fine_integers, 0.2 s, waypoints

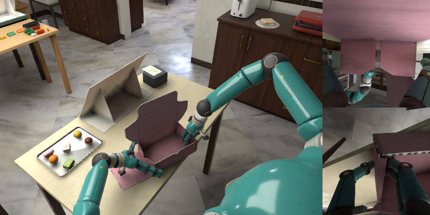R 546 -109 30, 22 11 -97, -9 99 9, 3, tips 0 -10 142, 12 10 145, -12 10 145. L 549 104 36, 3 -89 -46, 100 3 0, 126, tips 0 102 126, 12 -102 129, -12 -102 129. Base. Camera -60 413 897, 65 -40 -64, -51 -86 1
54592,-10901,3009,-1150,29129,1460,300,0,-984,14235,1152,1047,14452,-1152,1005,14470,54935,10384,3574,15283,15742,-9242,12610,0,10176,12560,1152,-10208,12902,-1151,-10155,12905,0,0,0

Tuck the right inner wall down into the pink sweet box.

54588,-10902,2913,-1147,29130,1447,0,0,1413,12814,1151,-737,13636,-1152,-983,13535,54939,10391,3582,15279,15741,-9241,12610,0,10220,12507,1151,-10208,12940,-1152,-10222,12896,-3,-8,-3
